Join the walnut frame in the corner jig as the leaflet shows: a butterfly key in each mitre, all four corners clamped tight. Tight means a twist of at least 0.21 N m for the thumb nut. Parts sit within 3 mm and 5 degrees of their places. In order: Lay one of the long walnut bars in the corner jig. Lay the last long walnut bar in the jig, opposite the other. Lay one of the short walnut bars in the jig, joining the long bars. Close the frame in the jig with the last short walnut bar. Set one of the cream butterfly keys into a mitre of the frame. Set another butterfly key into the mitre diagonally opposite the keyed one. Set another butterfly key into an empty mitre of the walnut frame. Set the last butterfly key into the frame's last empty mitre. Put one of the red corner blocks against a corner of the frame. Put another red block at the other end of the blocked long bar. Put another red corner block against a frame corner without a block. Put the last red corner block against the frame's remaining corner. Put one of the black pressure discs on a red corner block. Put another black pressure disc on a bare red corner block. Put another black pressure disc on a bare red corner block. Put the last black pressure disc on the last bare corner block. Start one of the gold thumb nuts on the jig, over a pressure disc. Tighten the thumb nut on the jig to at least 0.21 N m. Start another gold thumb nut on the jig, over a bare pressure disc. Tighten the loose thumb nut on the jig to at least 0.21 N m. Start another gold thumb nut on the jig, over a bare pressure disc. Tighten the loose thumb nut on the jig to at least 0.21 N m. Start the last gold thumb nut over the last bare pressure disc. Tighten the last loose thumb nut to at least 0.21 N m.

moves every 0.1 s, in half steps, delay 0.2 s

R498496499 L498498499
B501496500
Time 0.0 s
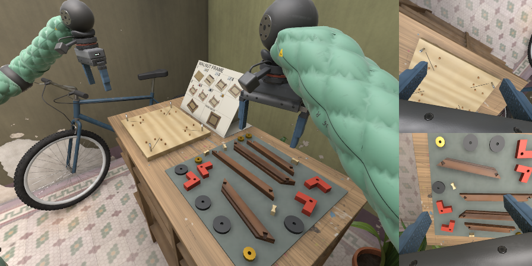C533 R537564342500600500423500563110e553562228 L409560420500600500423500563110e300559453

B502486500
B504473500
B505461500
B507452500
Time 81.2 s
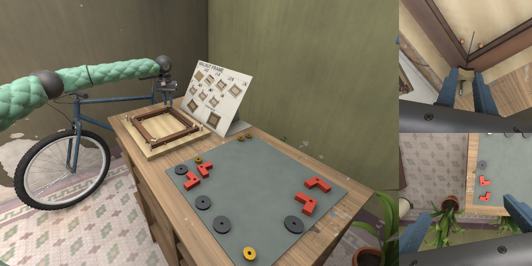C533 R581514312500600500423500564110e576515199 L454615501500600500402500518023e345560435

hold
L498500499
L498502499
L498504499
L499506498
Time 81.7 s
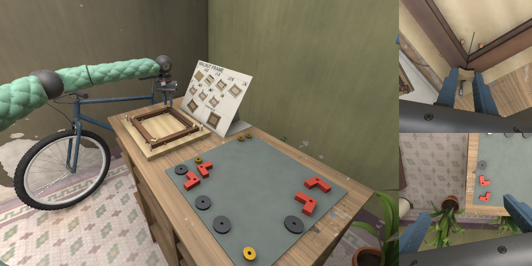C533 R581514312500600500423500564110e576515199 L454616501500600500402500518023e345561435

L499506498
L498506499
L498504499
L498506499
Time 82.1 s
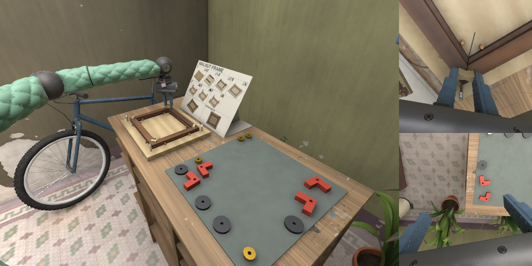C533 R581514312500600500423500564110e576515198 L454617501500600500402500518023e345561435

L499506498
L498506499
L498504499
hold
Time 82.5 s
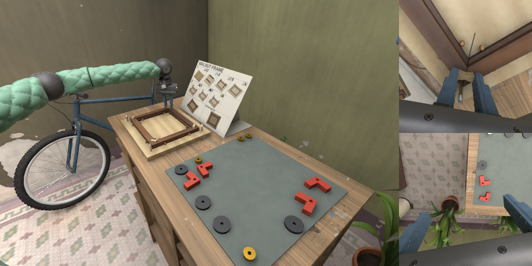C533 R581514312500600500423500564110e576515198 L454619501500600500402500518023e345562435

hold
L498500499500500500515
L499500498500500500509
hold
hold
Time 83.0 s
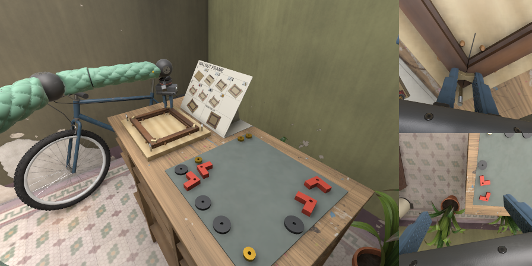C533 R581514312500600500423500564110e576515199 L454620501500600500402500518036e345562435

L498496499
hold
L498486499
L498470499
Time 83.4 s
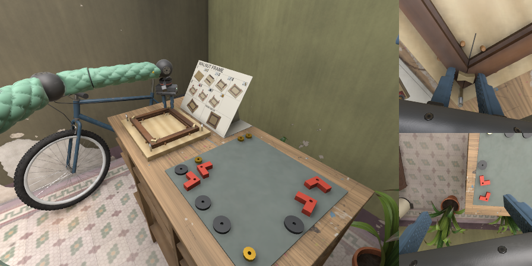C533 R581514312500600500423500564110e576515198 L454620501500600500402500518032e345562435

L504462484
L516462458500498500500
L530472427500494500538
L542480397500488500500
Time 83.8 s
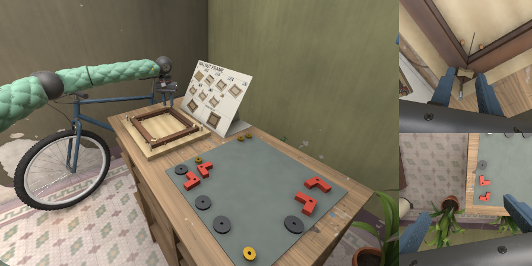C533 R581514312500600500423500564110e576515198 L455615499500600500402500518032e344560435

L550490378498482501500e517498502
L554496371498478501500
L552498374500476500500
L556498371499476498500
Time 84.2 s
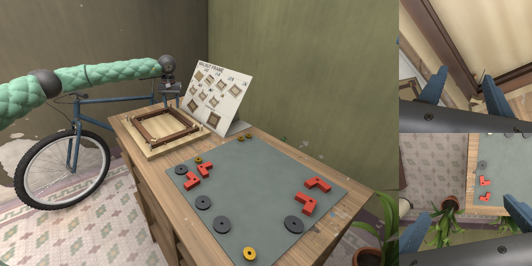C533 R581514312500600500423500564110e576515198 L464611477500600500400500508070e344559435

L552496374498478499500
L552498372498478501500
L552498372498476501500
L554498371498476499500e561502502
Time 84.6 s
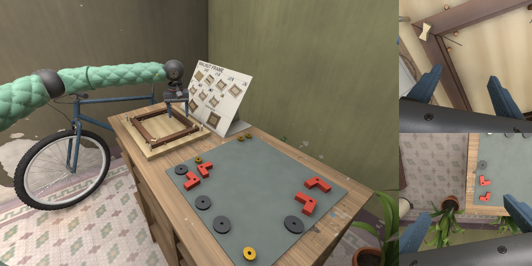C533 R581514312500600500423500564110e576515199 L475611450500600501400500491070e350560435

L552498374499476498500
L552498372500478500500
L554498371498478501500
L552500374498476499500
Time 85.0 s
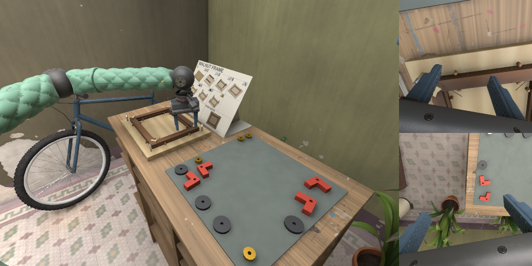C533 R581514312500600500423500564110e576515199 L487611423500600501404500473070e363560435

L550506378499480498500
L545510386500486500500
L535516407498492501500
L523520440e551514490
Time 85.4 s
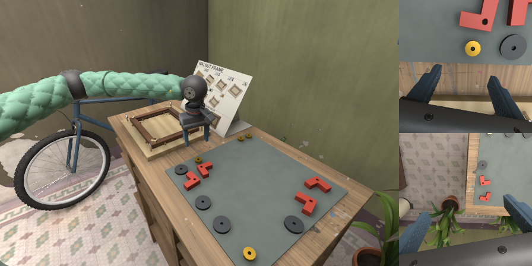C533 R581514312500600500423500564110e576515199 L498613397500600501409500459070e379562434

L509516473499498498500
L500506492
hold
hold
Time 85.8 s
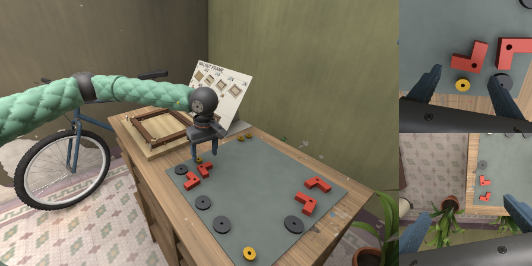C533 R581514312500600500423500564110e576514199 L503617385500600500410500456070e385563432

hold
hold
hold
hold
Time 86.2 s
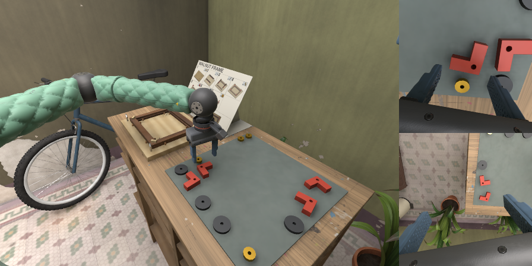C533 R581514312500600500423500564110e576514199 L503617385500600500410500456070e385563432

hold
L496512501
L496528501
L496542501
L498546499
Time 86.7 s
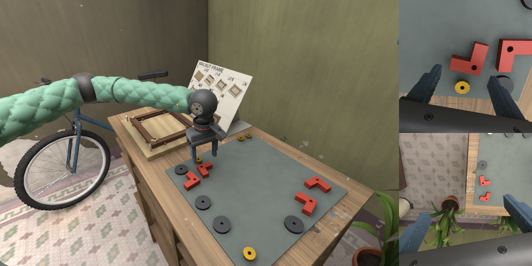C533 R581514312500600500423500564110e576514199 L502620386500600500410500456070e385565432

L498538499500502500500
L498524499
L498508499500500500500
hold
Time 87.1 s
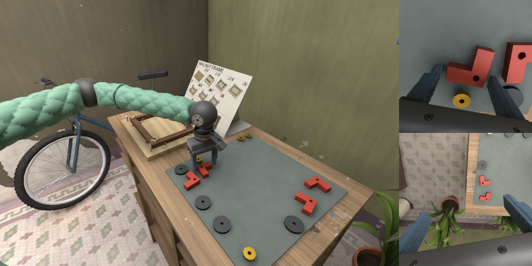C533 R581514312500600500423500564110e576514199 L502628386500600500410500457070e385569432

hold
L498498501500500500460
L498498501500500500460
L498498499500500500460
L498498499500500500460
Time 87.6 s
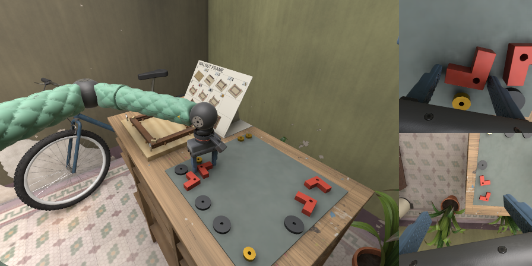C533 R581514312500600500423500564110e576514199 L502628386500600500410500457065e385569432

L496498499500500500490
L496498501500500500490
L498498501499500498490
hold
hold
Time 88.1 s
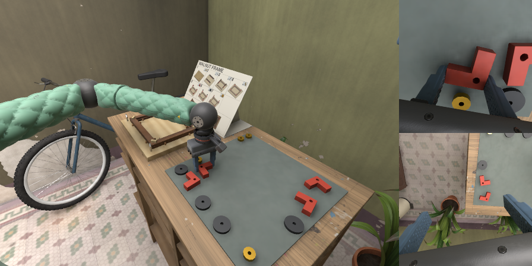C533 R581514312500600500423500564110e576514199 L502629386500600500410500457055e385569432

hold
hold
L496478499
L492458502
L483442513
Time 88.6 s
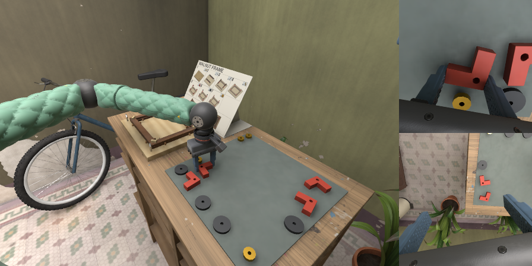C533 R581514312500600500423500564110e576514199 L502627386500600500410500457055e385569432

L470438525
L452438542
L436448555501498502500
L418464572501496502500e413484509
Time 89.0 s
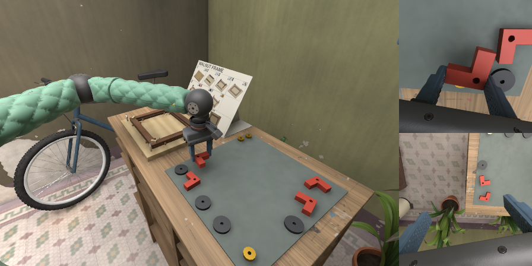C533 R581514312500600500423500564110e576514199 L497615391501600500410501457055e377563434

Re503502512 L406476582500494500500e400486507
L398484590500494500500
L394494591500496500500
L396494595500496500500
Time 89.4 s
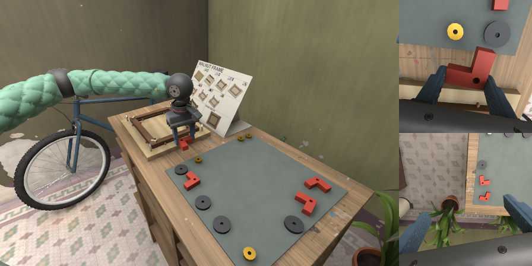C533 R581514312500600500423500564110e577515199 L478610408500600500411500453055e355560436

L397498593500494500500
L397498593501494502500e406498484
L395498593501494502500e405498480
L395496593500494500500e409496477
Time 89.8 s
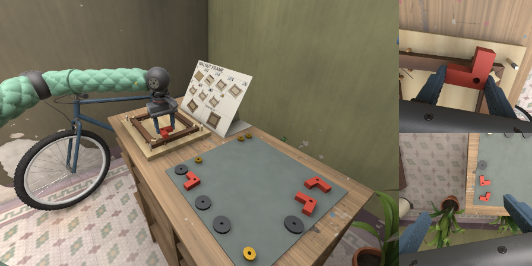C533 R581514312500600500423500564110e577514198 L457610428500600500413500450055e330560433

L396498591500494500500
L394496596
L393498594500496500500
L396498591502494499500
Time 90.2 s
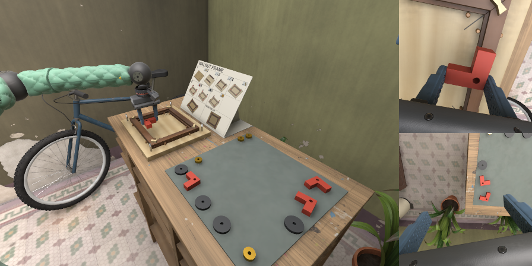C533 R581514312500600500423500564110e577515199 L435610448500600500415500447055e310559427

L397498593502494501500e448498477
L404500587501496502500e462496481
L414502578e469500484
L438506554502498499500e481502491
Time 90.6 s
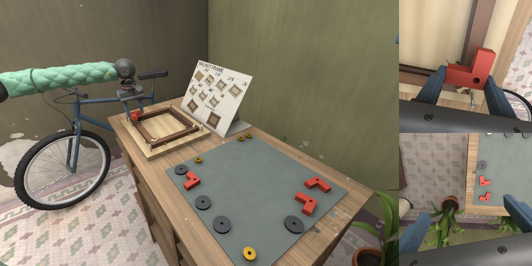C533 R581513312500600500423500564110e577515199 L414610468500600500417500444055e296559421

L460506534
L481502514
hold
L501496498
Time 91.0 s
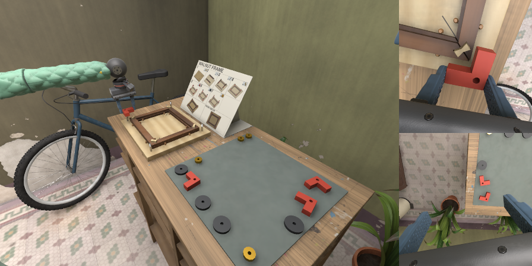C533 R581513312500600500423500564110e577515199 L404612477500600500418500443055e291559418

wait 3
L501496496
L503496495
hold
hold
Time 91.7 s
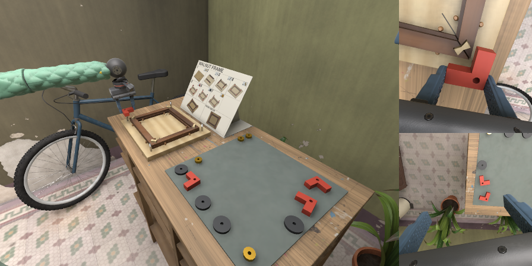C533 R581514312500600500423500564110e577515199 L404612477500600500418500443055e291559419

hold
L499498498
L498500499
L498504499
L499506496
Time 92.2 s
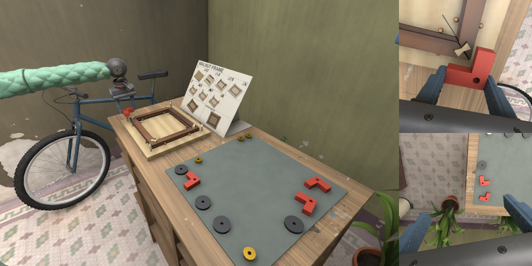C533 R581514312500600500423500564110e577515199 L404612477500600500418500443055e291559419

L501506496
L499506498
L499508498
L499508498
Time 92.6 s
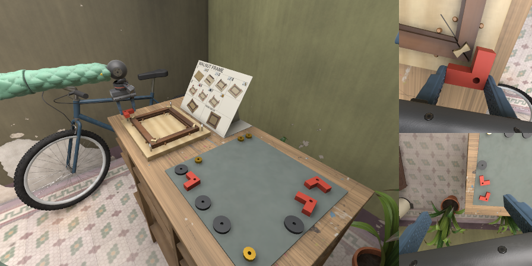C533 R581514312500600500423500564110e577515199 L404614477500600500418500443055e291560419

L499508498
L499508498
L499508496
L499508496
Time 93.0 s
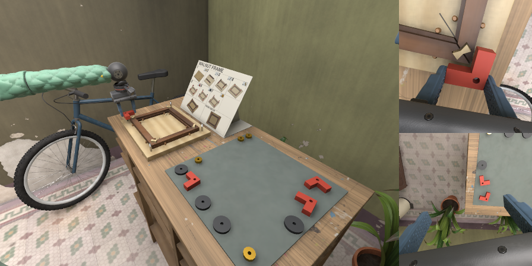C533 R581514312500600500423500564110e577515199 L404617477500600500418500443055e291560418

L499508498
L499508498
L499506498
L499506498
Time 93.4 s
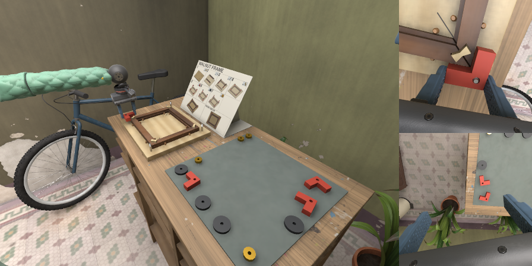C533 R581514312500600500423500564110e577515199 L404620477500600500418500443055e291561418

L499506498
L499508496
L499508496
L499508498
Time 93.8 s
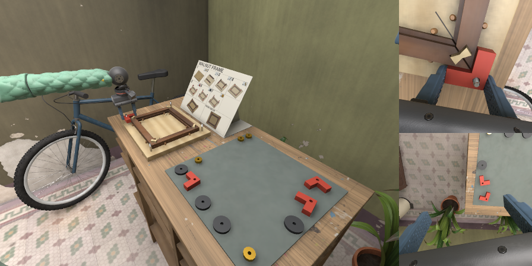C533 R581514312500600500423500564110e577515199 L404622477500600500418500443055e291562418

L499506498
hold
hold
L499498498500500500514
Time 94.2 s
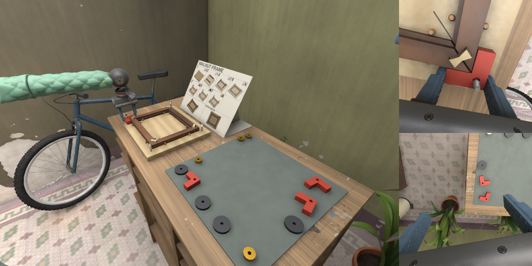C533 R581514312500600500423500564110e577515199 L404624477500600500418500443055e291562418

L499498498500500500509
hold
hold
hold
hold
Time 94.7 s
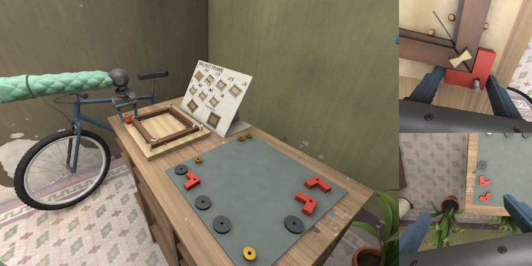C533 R581514312500600500423500564110e577515199 L404624477500600500418500443064e291562418

L499486496
L499468498
L503454495
L509446487
L524452466500500500505
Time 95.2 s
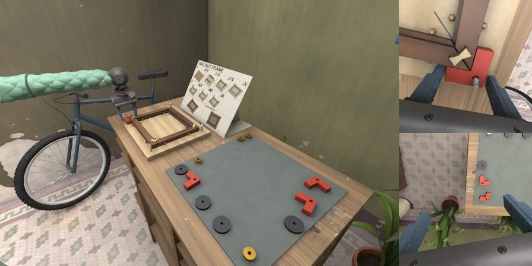C533 R581514312500600500423500564110e577515199 L404620477500600500418500443064e291561418

L546466440
L566480415500498500500e541494522
L579490402e546494525
L583494394500498500500
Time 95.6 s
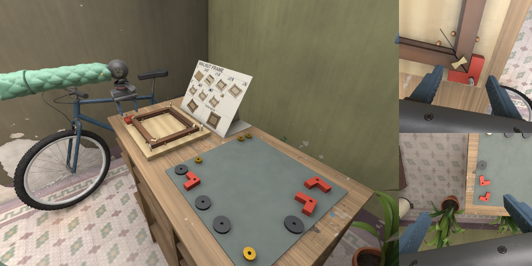C533 R580513312500600500423500564110e577515199 L411612468500600500418500443069e294560420

L584498392
L580496393500498500500
L582496392e579504532
L581496395498498501500e581502532
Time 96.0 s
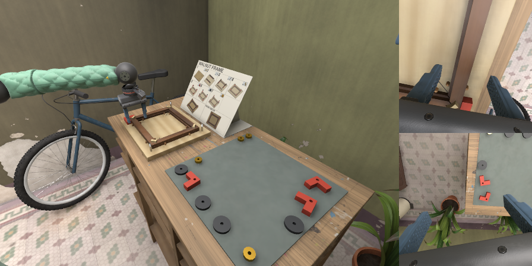C533 R581514312500600500423500564110e577515199 L428611446500600501419500442069e305560425

L583496394498498499500e591500531
L582498392499498498500
L581498395500498500500
L582498392498498501500
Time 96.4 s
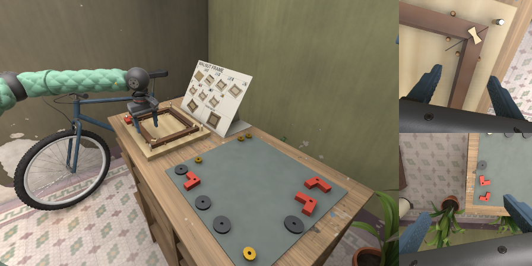C533 R581514312500600500423500564110e577515199 L446611424500600500419500441069e322560431

L584498392
L581498395499498498500e618504515
L581498395e623502510
L581498395499498498500e630504504
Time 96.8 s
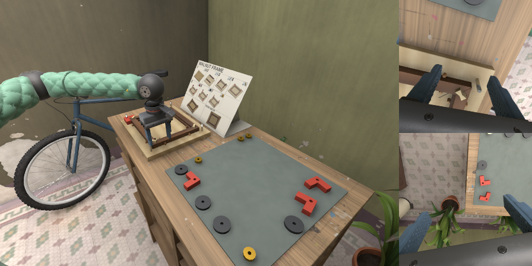C533 R581514312500600500423500564110e577514199 L464611401500600500420500440069e345561435

L579502395500496500500e631506499
L576506398
L570506408
L555514427
